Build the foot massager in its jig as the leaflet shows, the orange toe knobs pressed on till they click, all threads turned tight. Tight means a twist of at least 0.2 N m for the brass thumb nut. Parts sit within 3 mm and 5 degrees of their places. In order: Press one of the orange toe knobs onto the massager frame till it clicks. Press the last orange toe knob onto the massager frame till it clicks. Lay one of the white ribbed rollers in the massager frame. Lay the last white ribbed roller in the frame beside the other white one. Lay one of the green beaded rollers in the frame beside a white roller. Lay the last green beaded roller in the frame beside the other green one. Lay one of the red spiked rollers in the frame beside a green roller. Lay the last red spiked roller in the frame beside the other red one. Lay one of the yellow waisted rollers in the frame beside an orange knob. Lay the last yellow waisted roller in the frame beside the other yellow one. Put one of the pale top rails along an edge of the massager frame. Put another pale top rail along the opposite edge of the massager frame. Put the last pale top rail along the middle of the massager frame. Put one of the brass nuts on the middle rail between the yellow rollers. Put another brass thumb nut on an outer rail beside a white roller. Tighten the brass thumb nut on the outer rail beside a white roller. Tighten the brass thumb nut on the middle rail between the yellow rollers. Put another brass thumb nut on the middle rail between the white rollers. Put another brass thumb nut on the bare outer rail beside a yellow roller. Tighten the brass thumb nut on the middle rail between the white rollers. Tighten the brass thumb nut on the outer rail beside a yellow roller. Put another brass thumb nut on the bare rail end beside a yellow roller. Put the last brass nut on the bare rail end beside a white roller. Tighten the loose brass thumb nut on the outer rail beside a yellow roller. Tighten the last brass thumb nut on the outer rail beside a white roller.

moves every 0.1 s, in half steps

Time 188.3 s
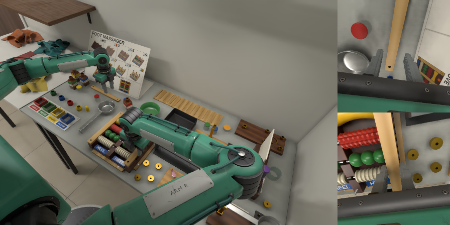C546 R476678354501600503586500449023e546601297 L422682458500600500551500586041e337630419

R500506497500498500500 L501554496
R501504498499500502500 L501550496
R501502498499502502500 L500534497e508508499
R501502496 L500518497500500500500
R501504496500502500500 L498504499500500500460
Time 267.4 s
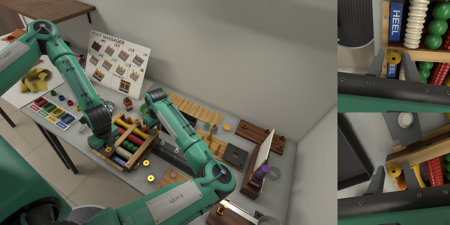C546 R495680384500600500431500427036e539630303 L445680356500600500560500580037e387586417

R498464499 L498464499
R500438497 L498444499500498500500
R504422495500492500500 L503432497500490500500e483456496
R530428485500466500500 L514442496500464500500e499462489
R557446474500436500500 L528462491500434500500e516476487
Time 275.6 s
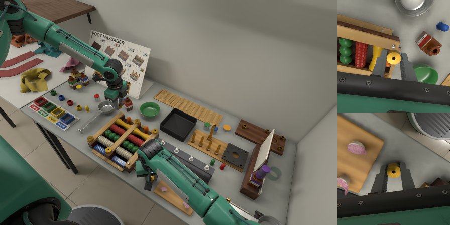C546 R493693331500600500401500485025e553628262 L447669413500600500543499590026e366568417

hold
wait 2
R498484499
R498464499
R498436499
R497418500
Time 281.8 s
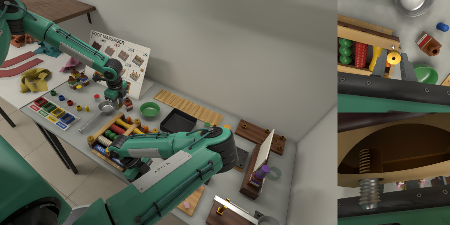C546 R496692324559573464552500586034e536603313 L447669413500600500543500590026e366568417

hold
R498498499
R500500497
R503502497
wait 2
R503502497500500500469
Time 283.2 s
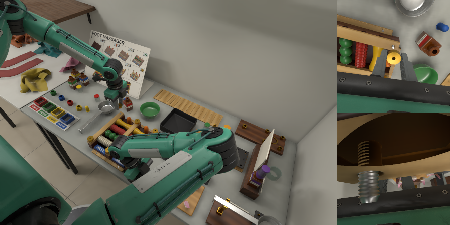C546 R497691324559573464552500586024e537603313 L447669413500600500543500590026e366568417

R498464499514510496500
R495466503526518490500
R491476505544530484500
R488486508560542479500e504496495
R487494510570548480500e503504497
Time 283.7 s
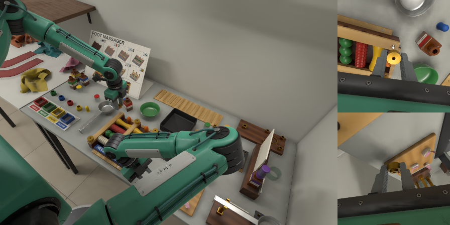C546 R495685325561576477569464563024e538599310 L447669413500600500543500590026e366568417

R486498511572548484500
R485498509571548488500
R487498510572550491500e504518495
R487498510572550494500e495502506
R487498510571548498500e496502505
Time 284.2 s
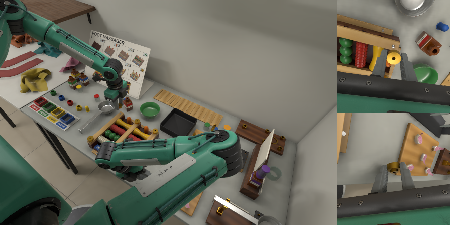C546 R492685329563578501578437494024e538602310 L447669413500600500543500590026e366568417

R485498509573548502500e503522497
R485498509572550504500e500524500 Le500504503
R487496510573550508500e495518506 Le502504504
R487496510574548511500e500530497
R485498509571546514500e504550488
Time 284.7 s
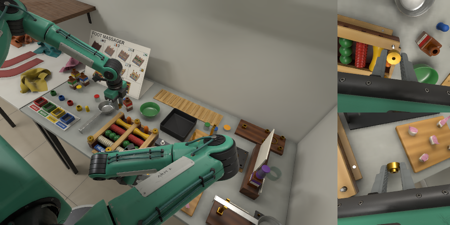C546 R488684331563574524563469429024e538608311 L447669413500600500543500590026e366569417

R487500507568542514500e507558485
R491506505550530512500e502546488
R493512502529518508500e502532491
R496508502515508504500
hold
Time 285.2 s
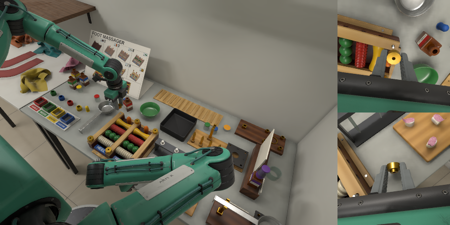C546 R486686333563569535548500412024e538619308 L447669413500600500543500590026e366569417

hold
R500510497
R500520497
R498520499
R497514497
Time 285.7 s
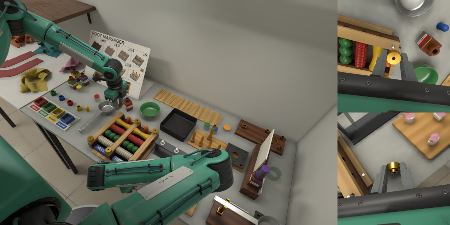C546 R486690333564569535548500412024e538621308 L447669413500600500543500590026e366569417

R497512497
R498508499
hold
R500502500500500500511
hold
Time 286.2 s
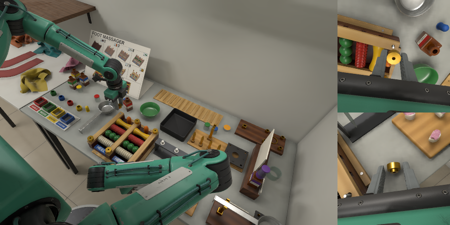C546 R486691333564569535548500412035e538623308 L447669413500600500543499590026e366569417

hold
R500498497
R500498497497500503500
R500500497488500521500e532470464
R501500498476500542500
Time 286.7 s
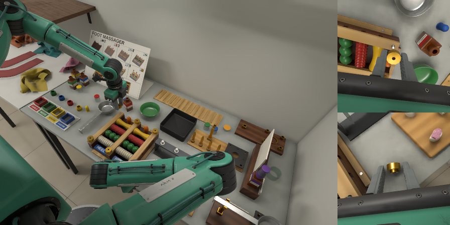C546 R486692333556577530548499412035e540621306 L447669413500600500543500590026e366569417

R500498497472500554500
R500498497470500556500e553454399
R498500499470500556500
R497500500472500554500
R498500499472500554500
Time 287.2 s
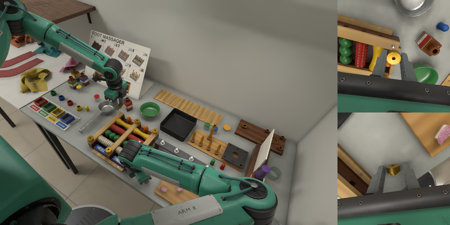C546 R486692333516598508548499412035e552611281 L447669413500600500543499590026e366569417

R498498499470500556500
R498498499470502556500
R497498500470502556500
R498498499470500556500
R498498499470498556500
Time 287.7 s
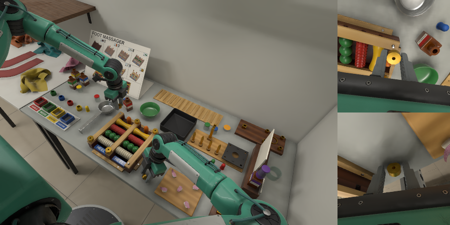C546 R486692333462590479548500412035e555614270 L447669413500600500543499590026e366569417

R498498499470500556500e494534508
R497498497471500551500
R497498497482500532500
R497500497493500512465
hold
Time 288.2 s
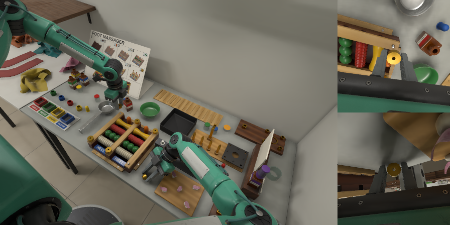C546 R487692333437570466548500412025e554621271 L447669413500600500543500590026e366569417

hold
hold
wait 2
R498490499
R498482499504500495500
R498486499513500477500
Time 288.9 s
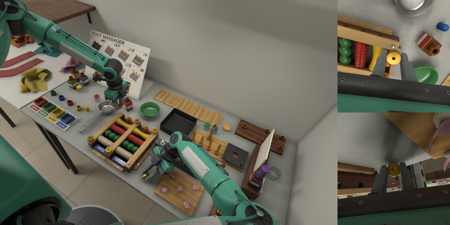C546 R487690333438571467548500412025e554620270 L447669413500600500543500590026e366569417

R498494499523500459500
R498498499527500447500
R498498499528500446500
R497498500530498447500
R499496502530498447500
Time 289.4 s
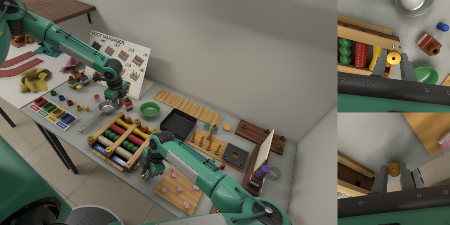C546 R486690333476596487548500412025e555611271 L447669413500600500543500590026e366569417

R501498498528500446500
R500498497528500446500
R500498500528500446500e480496569
R500498500528500446500
R500498500530500447500e466512590
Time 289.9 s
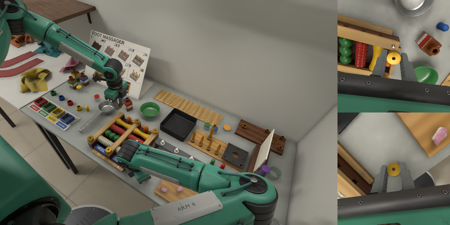C546 R487690333524596512548499412025e551608285 L447669413500600500543499590026e366568417

R500498500531500445500
R500494500531500445500
R497496500527500450500
R498502499518500468500
R498508499e483514525
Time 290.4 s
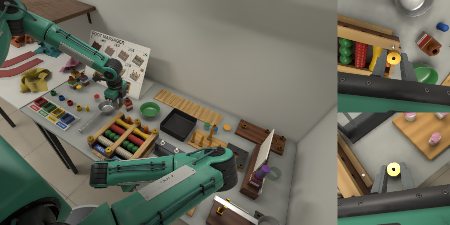C546 R487689333561572534548500412025e539618308 L447669413500600500543499590026e366569417

R500510497e495502506
R500510497
hold
R500504497500500500512
hold
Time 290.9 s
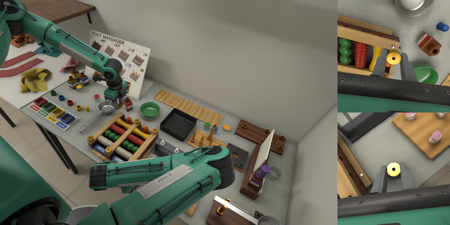C546 R487691333562571534548501412025e538618309 L447669413500600500543499590026e366569417

R500502500
hold
R500498497497500503500
R498500496488500518500
R498500496478500536500
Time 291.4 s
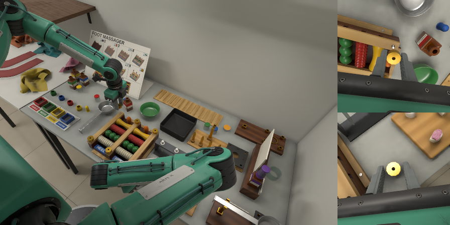C546 R487692333558575531548499412037e540617306 L447669413500600500543500590026e366569417

R498500496476500545500e548458418
R497502497475500547500
R497502497474500548500
R497502497475500547500
R497502497475500547500
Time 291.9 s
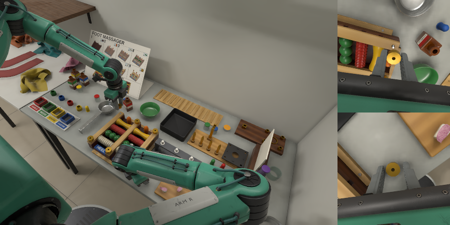C546 R486693332521597511548499412037e551609285 L447669413500600500543500590026e366569417

R496502499478500544500e517488447
R497500500486502530500
R498500499494502511464
R497500497499500502500
hold
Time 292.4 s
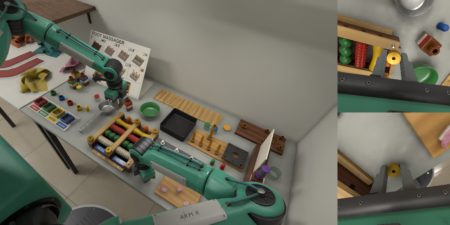C546 R486693333500600500548500412025e554608277 L447669413500600500543500590026e366569417

hold
hold
hold
R498482499
R498462499
R498434499
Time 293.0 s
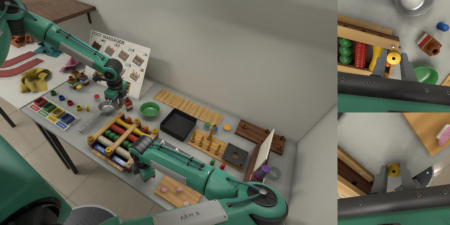C546 R486690332500600500548500412025e554606276 L447669413500600500543500590026e366569417

R498416499
R498424499500492500500
R496448499498482499500
R493470502500456500500e495476509
R489484504500428500500e496478515
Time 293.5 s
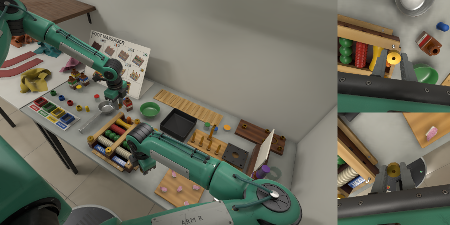C546 R485675333500600500556500417025e554597275 L447669413500600500543499590026e366569417

R489490504500410500500
R488492506500402500500
R488492506500398500500
R486494504500398500500e496490517
R486494504500396500500e492488519
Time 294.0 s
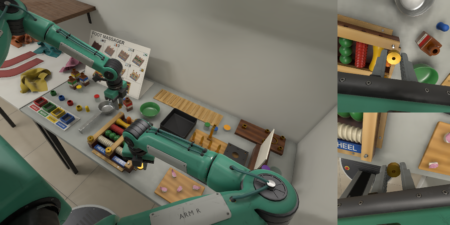C546 R482672334500600500600500497025e553595279 L447669413500600500543500590026e366568417

R485494506502394501500e493490518 Le504502498
R485494506502390501500e495492516
R487494507503388500500e493492518
R488498506501388498500e492496519
R485496506500388500500e491496521
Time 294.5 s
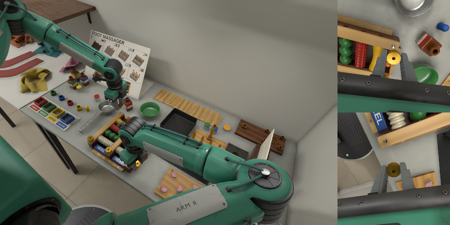C546 R479672336500600500565500576025e551592284 L447669413500600500543499590026e366568417

R485494506500386500500e492494519
R487494507502384501500e491494518
R485496506502384501500e495496516
R485496506503384500500e495496516
R485496506501382498500e491494521
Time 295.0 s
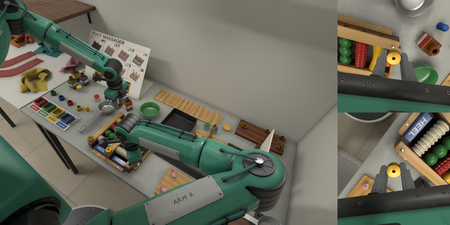C546 R475671338500600500457500590025e549591288 L447669413500600500543499590026e366568417

R485496506501382498500e493496518
R485494506500384500500e492496517
R485494506502384501500e490498515
R485496506502384501500e494498513
R485496506500384500500e495498516
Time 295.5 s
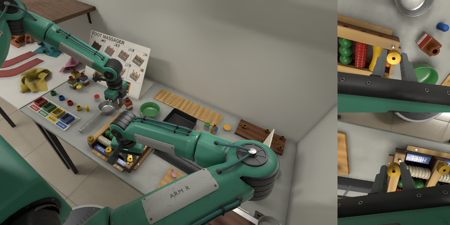C546 R472670340500600501401500517025e547589293 L447669413500600500543499590026e366568417

R486496504500386500500e492498517
R488496506500394500500e490498515
R491496505502416501500
R493496502502446501500
R496498499500472500500
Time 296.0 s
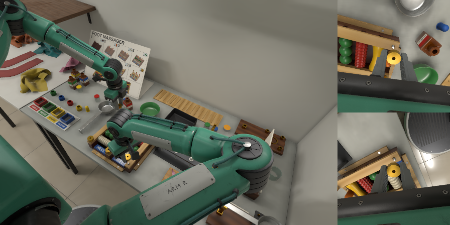C546 R469669342499600500428500431025e545589296 L447669413500600500543499590026e366568417

hold
hold
hold
R498508499 L500510497
R497520497 L500522497
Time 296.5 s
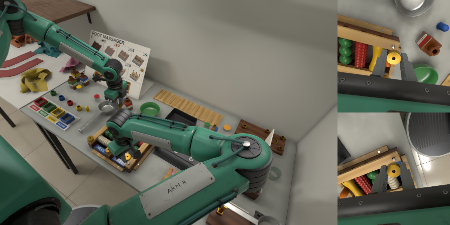C546 R469670342500600500431500428025e545589297 L447670413500600500543499590026e366569417

R498530499 L500532497
R500534497 L501532498
R500528497 L500526497
R498520496 L500518497
R498514499 L498514499
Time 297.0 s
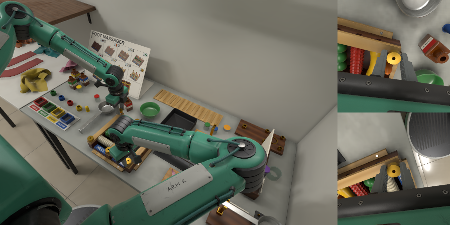C546 R469678342500600500431500428025e545594298 L447677413500600500543500590026e368573418

R498514499501508498500 L498516499500508500500
R498510499500548500500e500508503 L500510497500548500500e493536512
R498504499500592500500e504510498 L498502499500594500500
R500502500500618500500 L498502499500618500500
R500502500500622500500 L498502499500622500500
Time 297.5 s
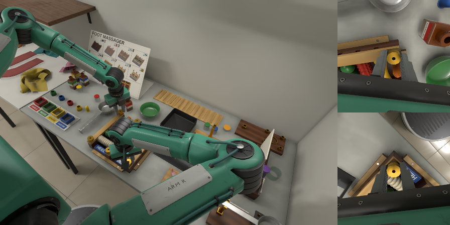C546 R469679342500600501403500475025e545597298 L447679413500600500584500555026e366579420

R501502498500624500500e500518497 L498502499500622500500
R501502498500624500500 L498502499500622500500e497518503
R501502498500622500500 L498502499500622500500
R500502497500622500500 L500502500500624500500
R500502497500622500500 L500502500500622500500e499520504
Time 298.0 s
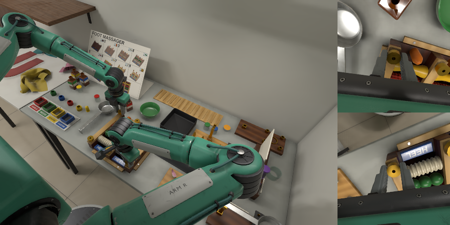C546 R469680342501600501434500575025e546601297 L447679413500600500587500450026e364584422

R500502497500624500500 L500502500502622501500
R500502497499622502500 L500502500502622501500e500514503
R500502497499622502500 L500502500500622500500e502510501
R500502497500622500500 L500502500500620500500
R498502499500622500500e501518498 L500502500500622500500e500514503
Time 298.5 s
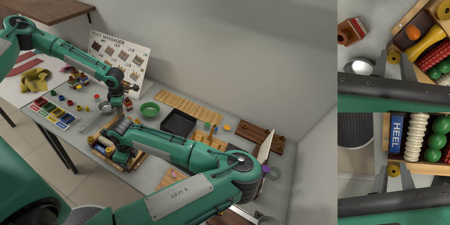C546 R469680342501600501538499593025e547606296 L447679413500600500495500400026e363586422

R498502499499622502500 L500502500500622500500
R498502499499622502500 L500502500500622500500e502510501
R498502499500624500500e500522497 L500502500500622500500
R498502499500622500500 L501502498502622501500
R498502499499622502500e503518493 L501502498501622498500
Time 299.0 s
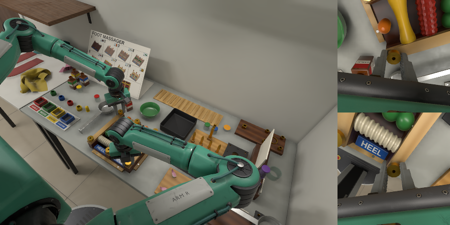C546 R469680342501600500598499519025e547611295 L447679413500600500414500450026e363589423

R498502499499624502500 L501502498500624500500
R498502499500622500500 L501502498500622500500e502510501
R498502499500622500500 L501502498500622500500
R498502499500624500500e501524493 L501502498500622500500e503508500
R498502499500622500500 L501502498500622500500
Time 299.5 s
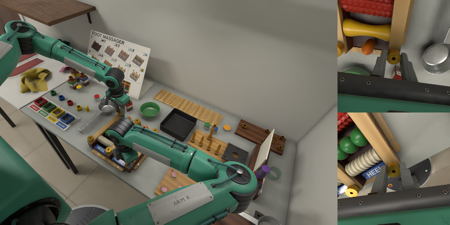C546 R469680342501600500551500414025e547616294 L447679413500600501423499563026e362591423

R498502499500622500500 L501502498500622500500e499508502
R498502499500614500500 L500502497500614500500
R498502499500574500500 L500502497500574500500
R498502499500528500500 L500502497500528500500
Re503496500
